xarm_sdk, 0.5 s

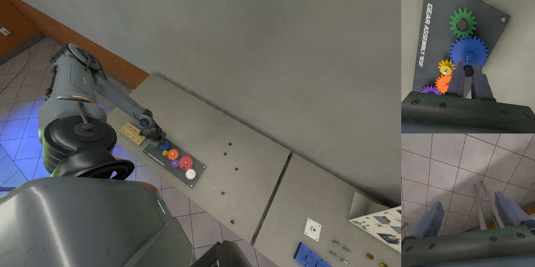R 20 -440 95, 0 0 -100, 0 100 0, 94. L 141 398 92, 0 0 -100, 85 52 0, 18. Base. Head 54 69. Camera 193 45 930, 21 29 -93, 81 -59 0
right.set_servo_cartesian([19.9, -440.4, 95.2, 180.0, 0.0, 180.0])
right.set_gripper_position(850)
left.set_servo_cartesian([141.4, 398.3, 92.1, 180.0, 0.2, 121.5])
left.set_gripper_position(159)
base.move(0.0, 0.0, 0.0)
head.move(54.1, 68.8)

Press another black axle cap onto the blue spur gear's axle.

right.set_servo_cartesian([20.2, -440.3, 95.1, 180.0, 0.0, 180.0])
left.set_servo_cartesian([141.1, 398.9, 86.6, 180.0, 0.2, 121.4])
left.set_gripper_position(0)
base.move(0.1, 0.2, 0.0)
head.move(53.9, 68.8)
